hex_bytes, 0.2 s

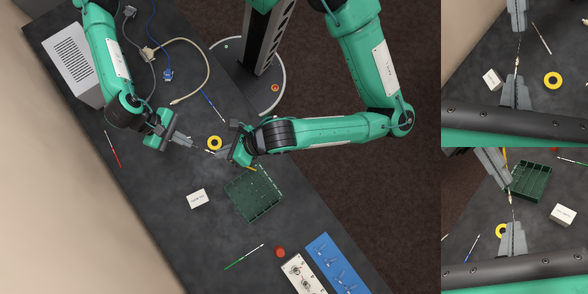R -102 726 127, 65 71 -26, -38 0 -93, 0. L -4 728 95, -68 73 -10, 33 43 84, 2. Camera 951, 0 99 16, 100 0 0

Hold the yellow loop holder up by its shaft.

8217EA815800800800F49800800800800800800FEE
